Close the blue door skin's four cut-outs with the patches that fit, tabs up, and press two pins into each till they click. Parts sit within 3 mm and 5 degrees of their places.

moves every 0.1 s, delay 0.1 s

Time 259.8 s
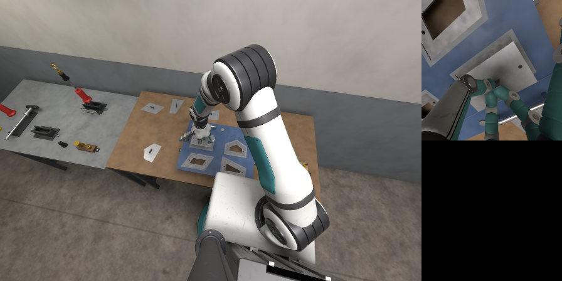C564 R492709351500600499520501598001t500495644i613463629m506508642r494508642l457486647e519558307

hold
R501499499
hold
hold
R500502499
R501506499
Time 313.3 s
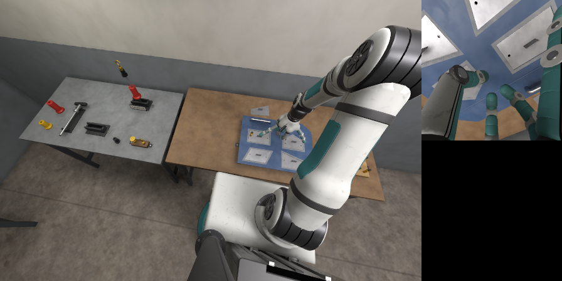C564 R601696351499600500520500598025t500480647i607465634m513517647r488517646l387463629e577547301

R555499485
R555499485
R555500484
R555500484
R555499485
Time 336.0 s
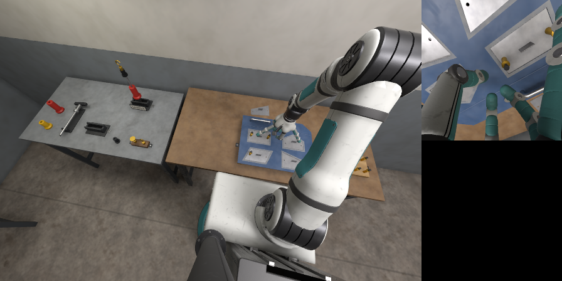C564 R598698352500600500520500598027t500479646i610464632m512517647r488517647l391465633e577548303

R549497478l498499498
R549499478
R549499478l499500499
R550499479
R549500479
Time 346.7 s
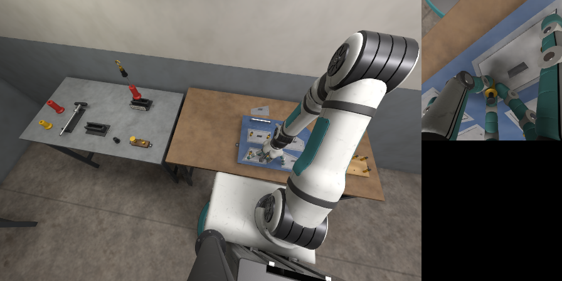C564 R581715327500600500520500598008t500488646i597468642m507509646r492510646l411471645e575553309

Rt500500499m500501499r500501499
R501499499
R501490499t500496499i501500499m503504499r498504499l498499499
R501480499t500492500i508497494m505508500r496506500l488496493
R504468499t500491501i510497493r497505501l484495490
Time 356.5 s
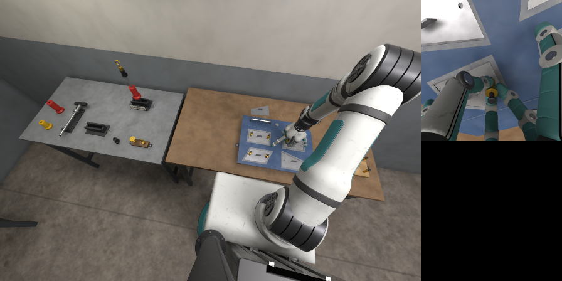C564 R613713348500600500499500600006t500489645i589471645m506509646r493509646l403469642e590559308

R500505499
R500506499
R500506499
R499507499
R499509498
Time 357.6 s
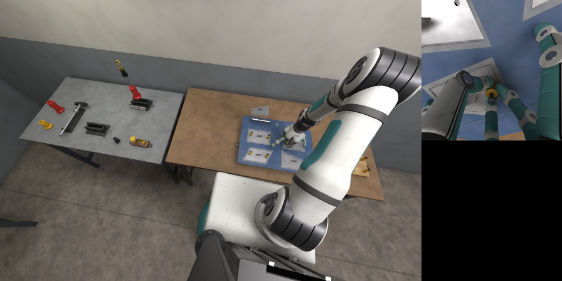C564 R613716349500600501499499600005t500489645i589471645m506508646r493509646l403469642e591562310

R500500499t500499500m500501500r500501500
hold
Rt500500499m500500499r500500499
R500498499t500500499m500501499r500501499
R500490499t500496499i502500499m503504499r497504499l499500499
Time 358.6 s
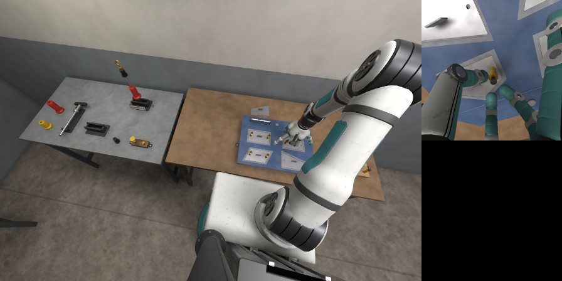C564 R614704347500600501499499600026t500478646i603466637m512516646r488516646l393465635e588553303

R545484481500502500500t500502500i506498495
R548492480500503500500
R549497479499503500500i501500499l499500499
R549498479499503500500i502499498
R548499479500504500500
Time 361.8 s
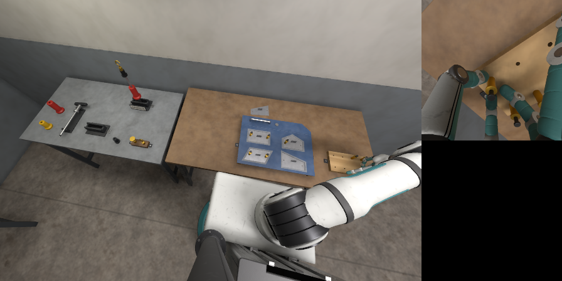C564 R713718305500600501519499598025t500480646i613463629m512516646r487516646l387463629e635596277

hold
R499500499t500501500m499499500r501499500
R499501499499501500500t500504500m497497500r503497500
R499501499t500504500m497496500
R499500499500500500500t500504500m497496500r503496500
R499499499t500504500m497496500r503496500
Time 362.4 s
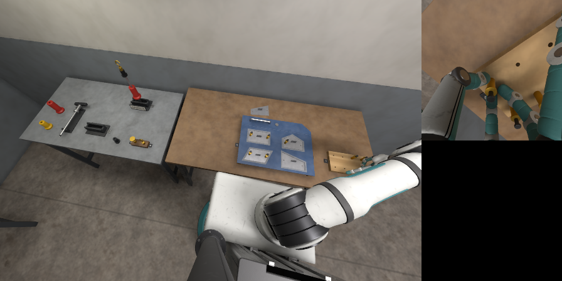C564 R713719305500600500520500598018t500483646i613463629m510514647r490514646l387463629e635596277

Rt500504500m497496500r503496500
Rt500504500m497496500r503496500
Rm497495500r503496500
Rt500506496i499500501m496495496r504495496
Rt500519487i497501503m489485488r511485488l504501503
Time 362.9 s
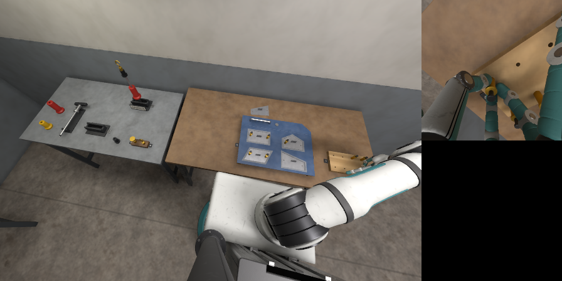C564 R713719305500600500520500598010t500486647i613463629m507510648r492510648l387463629e635596277

Rt500530475i494502505m483478478r517477478l506502505
Rt500532473i492503507m482476476r518476476l506502505
R499497499t500527479m485480481r515479481l506502505
R499488499t500522485i494502505m488484486r513482485l506502505
R498478499i494502505l506502504
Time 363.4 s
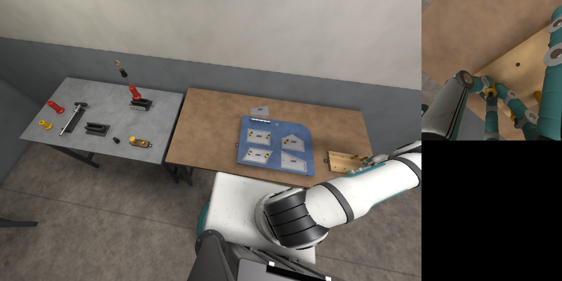C564 R713719305500600500520500598006t500489645i605466636m506508646r493509646l395466636e635596277

R490468501i494502504l506502504
R479465502i497501502m487484486l506502504
R464469505i498501501l507502504
R452480506i497501502l507502504
R446489507
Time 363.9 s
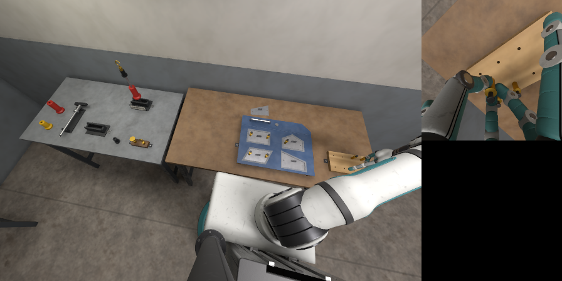C564 R702704307501600500520500598006t500488645i598468641m506508646r493509646l404469642e629579277

R444495507t500525481i497501502m485481483r515480482l505502503
R444498507t500525482m486482484r514480483l504502502
R444499507t500524483m486483485r514481484
R444499507t500522484m487484486r513482485
R444498507
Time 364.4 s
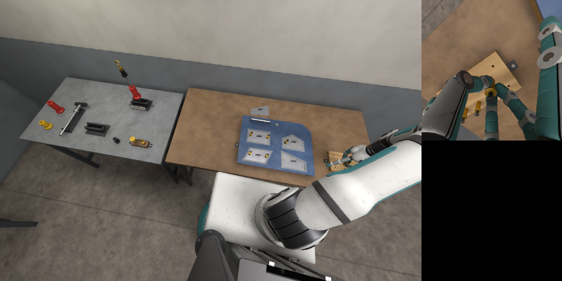C564 R673702311501600500520500598006t500489645i595469643m506508646r493509646l411471645e617562280

R444498507
R444499507
R444499507
R445499507
R445499507
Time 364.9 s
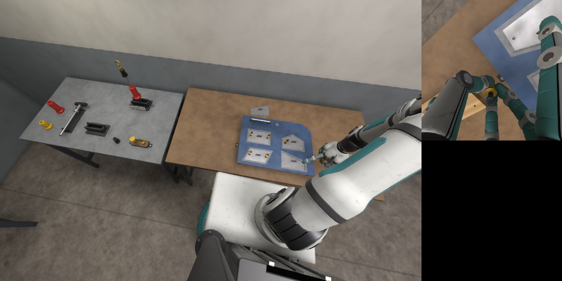C564 R644702316501600500520500598006t500489645i595469643m506508646r493509646l411471645e605551285

R445499507
R444500507t500523483m486483484r514480483
R446502507t500522485m487484486r513482485
R450506506t500525482m485482484r515479482
R459509505t500528479m484480481r516477479
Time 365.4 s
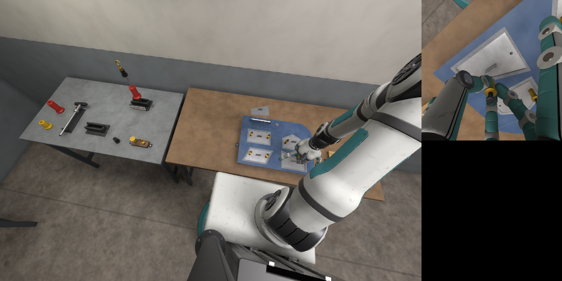C564 R615703320501600500520500598006t500489645i595469643m506508646r493509646l411471645e591546290

R475513502t500530475m482478478r518475476
R491515500t500528478m483479480r517476478
R499512499t500525481m485481483r515479481l501500500
R501506499t500521485m487484486r513481484
hold
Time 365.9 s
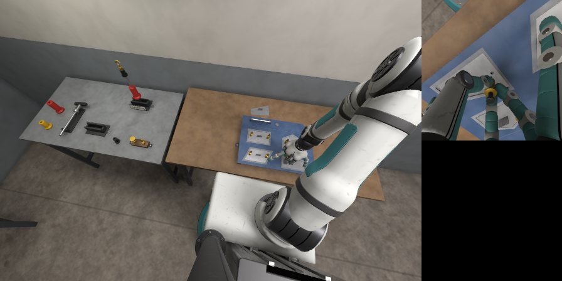C564 R606709322500600500520500598006t500489645i595469643m506508646r493509646l412472645e589549297

R500500499l499500500
hold
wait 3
R501499499
hold
R501500499
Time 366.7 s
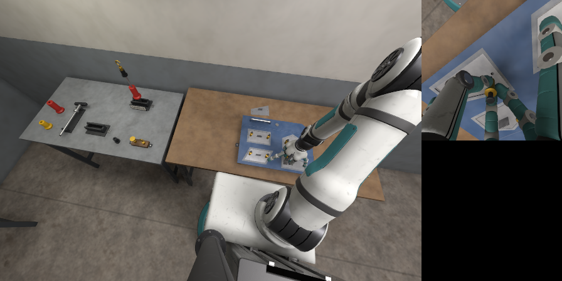C564 R606710322500600500520500598006t500489645i595469643m506508646r493509646l411471645e589549297

hold
hold
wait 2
R500501500
R500503500
R500504500
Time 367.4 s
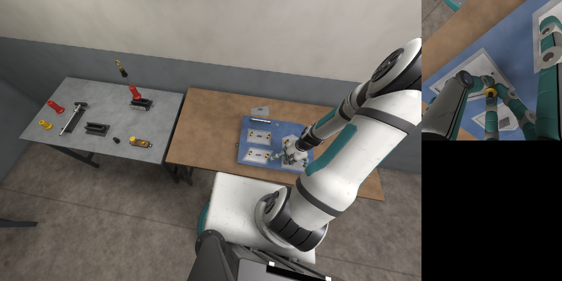C564 R606710322500600500520500598006t500489645i595469643m506508646r493509646l411471645e590550298

R500504499
R500505498
R500505499
R500507499t500524482m485483484r516479481
R500509499t500527479m483481481r517477478
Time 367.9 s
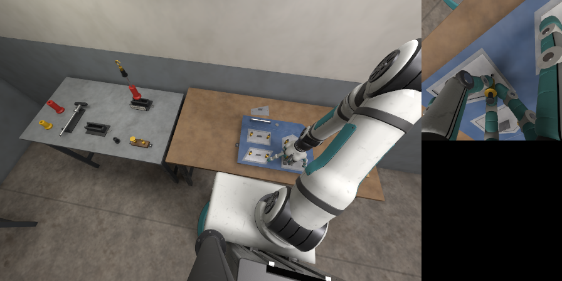C564 R607712322500600500520500598006t500489645i595469643m506508646r493509646l411472645e591551299

R500510498t500530475m483476477r518476477
R499512498
R500499499
R499499498
R500501498
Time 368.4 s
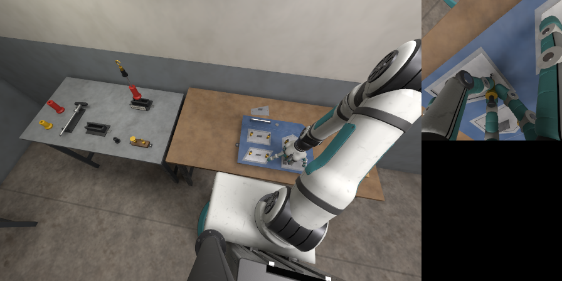C564 R607712323500600500520500598006t500491643i595469643m506509646r493511646l411472645e591552299

hold
hold
hold
R499498497
R499495497
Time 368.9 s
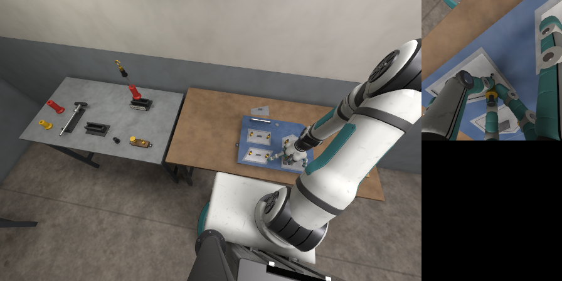C564 R607712322500600500520500598006t500491643i595469643m506509646r493511646l411472645e591552299

R500494498t500526479m484477479r517476479
R500495499t500522484i499500500m487481484r514480483l502500500
R500497500t500520486m488482486r513481485l501500500
R500498500
Rt500521485i498501501
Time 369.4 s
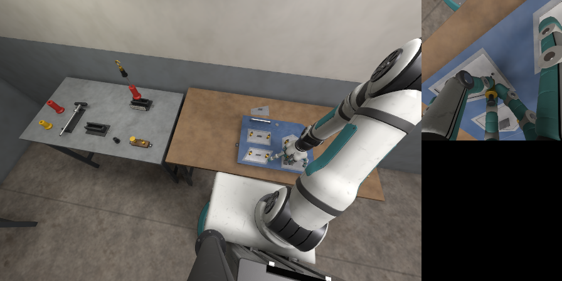C564 R606710322500600500520500598006t500490644i594469643m506509646r492511646l412472646e590550298

hold
Ri497501501l499499500
R500499499
Ri497501501r513482486
R500501500
R501502500
R501503500
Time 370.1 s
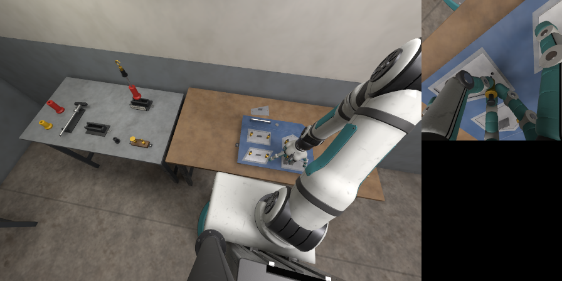C564 R607711322500600500520500598007t500490644i590471645m506509646r492511646l411471645e590550298

R501504499
R500504499
R500504499
R499504499t500523483m486482484r514480484
R500499499t500526480m484479482r516478482
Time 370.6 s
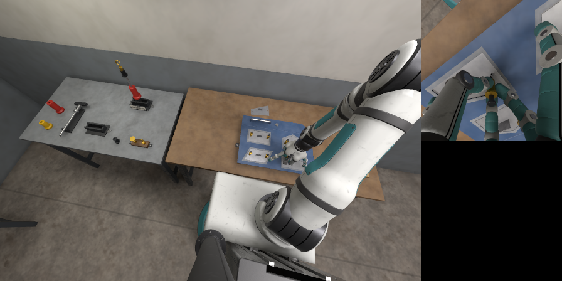C564 R607712323500600500520500598006t500490644i590471645m506509646r493511646l411471645e591552299

Rt500527478m484478480r516477480
hold
Rt500526479
hold
hold
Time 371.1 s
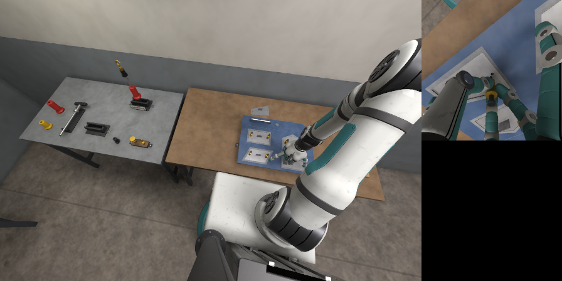C564 R607712322500600500520500598006t500491644i590471645m506509646r492511646l411471645e590552299

R499497498t500524481i499500501m485480482r515479482l501501500
R499495498t500521485m487482486r513481486
R500495499
R500496499l499500500
hold
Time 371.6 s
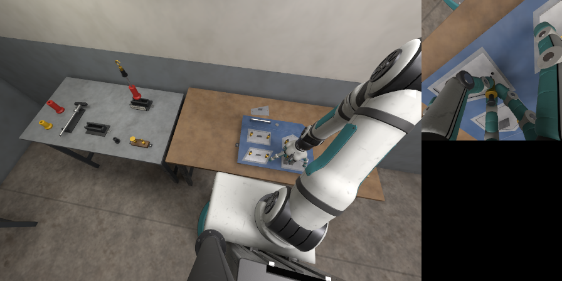C564 R607710322500600500520500598007t500490644i589471646m506509646r492511647l412472646e590550298

R500498500
hold
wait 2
R500500499
R500501499
R500503499
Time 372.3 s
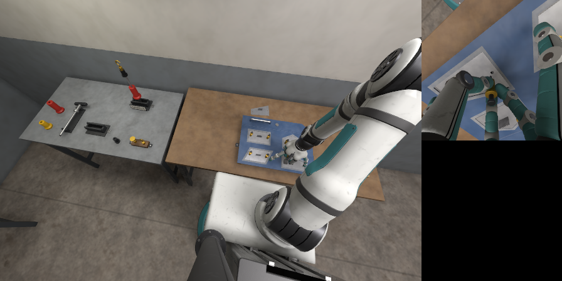C564 R607710322500600500520500598007t500490644i589471646m506509646r492511647l411471646e590550298

R500504499
R500504499
R500504499
R500504499
R500499499t500524481i500500499m486480482r516479482
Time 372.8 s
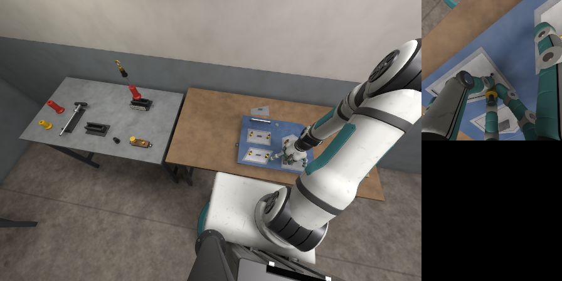C564 R607712323500600500520500598007t500490644i589471646m506509646r492511647l411471646e590552299

Rt500527478m484478479r517477480
hold
Ri501500500m484478480
hold
hold
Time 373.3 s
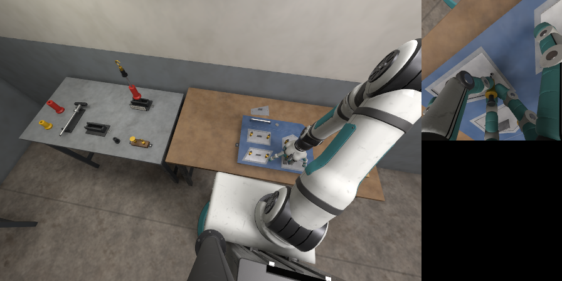C564 R607712323500600500520500598006t500491644i589471645m505509646r492511647l411471646e590551299

Rt500526479
R500497498t500522484i499500500m487482485r514481485l501500500
R500495498t500521484r514482485
R500495499m488483485
R500496499l499500500
hold
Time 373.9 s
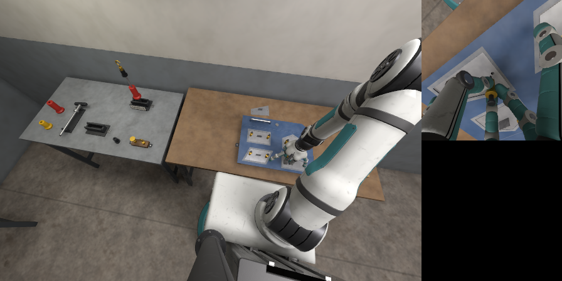C564 R607711322500600500520500598007t500490644i588471645m506509646r492511647l412471646e590550298

hold
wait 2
R500501500
R500503500
R500504500
R500504499
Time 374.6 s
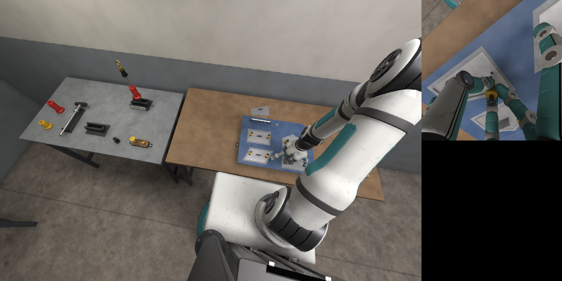C564 R607711322500600500520500598007t500491644i588471645m506509646r493511647l411471646e590551298

R500504499
R500503499
R500505498t500524482i501500500m485480483r515479483
R500499498t500526479m484478480r516476480
Rm484477480r516476479
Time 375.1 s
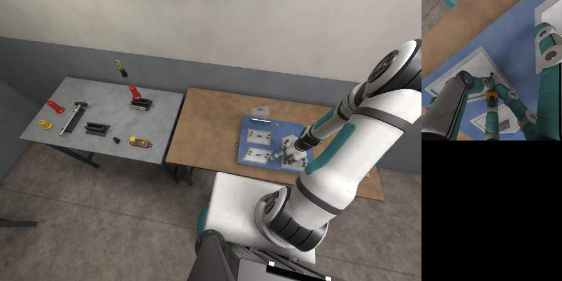C564 R607712323500600500520500598007t500491643i589471645m506510646r493512647l411471646e591552300

hold
Rr517476479
hold
hold
R499497499t500521485i499500501m486482485r514480484l501500500
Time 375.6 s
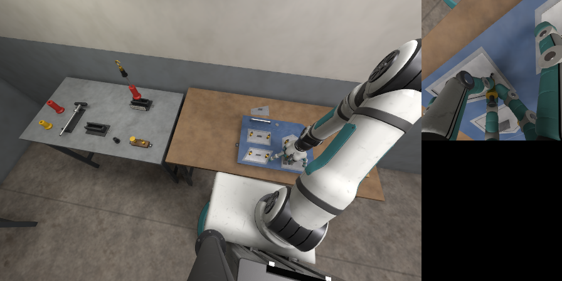C564 R607712322500600500520500598006t500491643i589471645m506510646r493512647l411471646e591552299

R499495499t500520486i499500500m487482486r513480485
R500495499
R500496499l499500499
hold
R500498499
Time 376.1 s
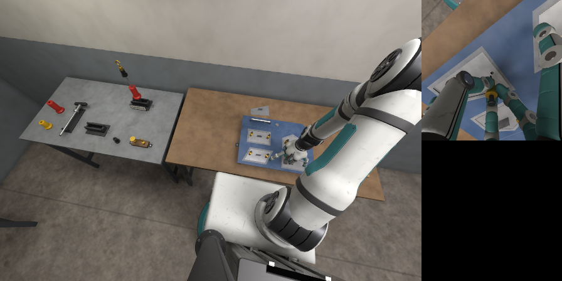C564 R607710322500600500520500598007t500491644i588471645m506510646r492511647l412472645e590550298

hold
hold
hold
R499500499503500500500
R498500498505500499500
R497500498506500499500
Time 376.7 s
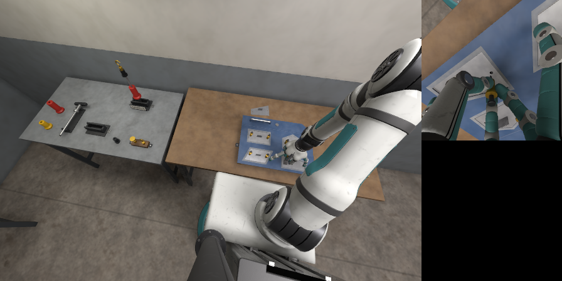C564 R606710322500600502520498598007t500491644i588471645m506510646r492511647l411471645e590550298

R497500498505500499500
R499500497504500498500
R500500496
R501500497502500499500
hold
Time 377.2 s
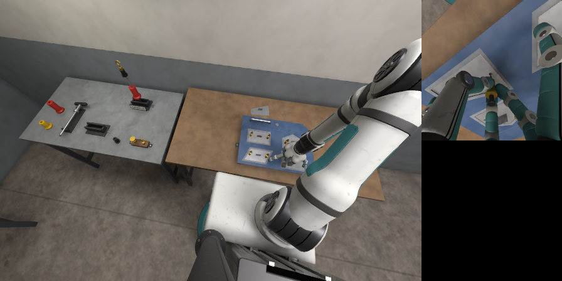C564 R606711322503600509519491598007t500491644i588471645m506509646r492511647l411471645e590549297

hold
hold
hold
R499501499
R498502499
R499502499
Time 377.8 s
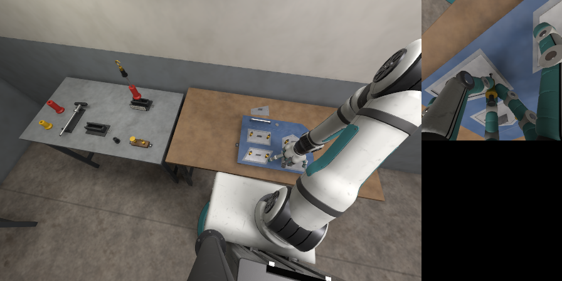C564 R606711322503600509520490598007t500491644i588471645m506509646r492511647l411471645e590550297

R500502499
R500502499
R500501499501500499500t500521484i501500500m487483485r514481484
R501500499
hold
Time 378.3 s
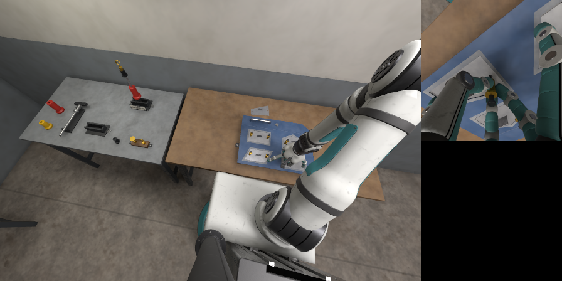C564 R606712322504599509520490598007t500491644i589471645m506510646r492511647l411471645e590551298

R502500499
R502500499
R502500499
hold
hold
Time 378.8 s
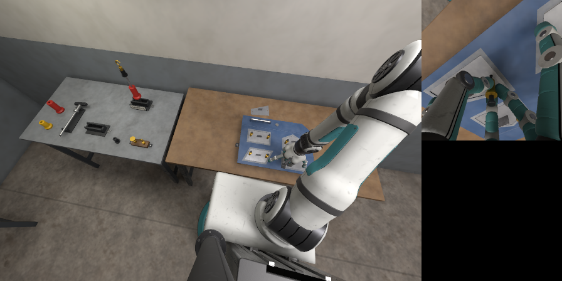C564 R607713322504599510519490598007t500491644i589471645m506510646r492511647l411471645e591551298

hold
R500500498
R499502498500500500500
R499503499
R499504499t500522484r515480484
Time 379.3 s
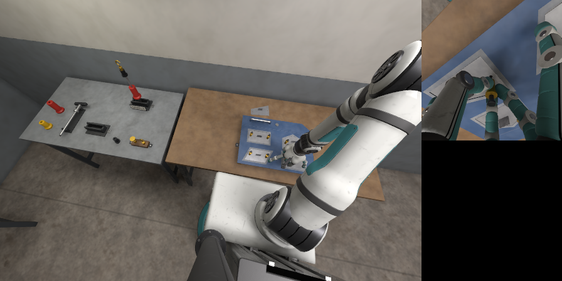C564 R606713322504599509519490598007t500491644i589471645m506510646r492511647l411471645e591551298

R500505499499500500500t500525480m485480482r516478481
R500506499t500527477m483478479r518476478
R500507499t500529475m482476477r519474476
R499507499t500528476m483476478
R499508499t500527477
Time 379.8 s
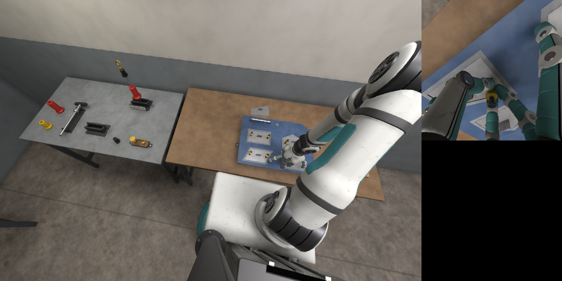C564 R607715322504600509519491598006t500492643i589471645m505510646r493512647l411471645e592553300

R500509499t500526478m484474477r518473476
R500509498
hold
R500500499
hold
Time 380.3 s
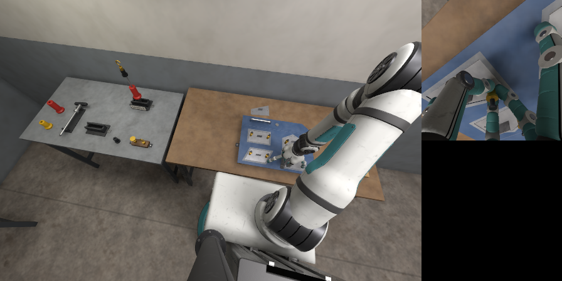C564 R607716322504600508519491598006t500493641i589471645m505510646r493513647l411471645e593554301

R501501499
hold
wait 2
R500499499
hold
hold
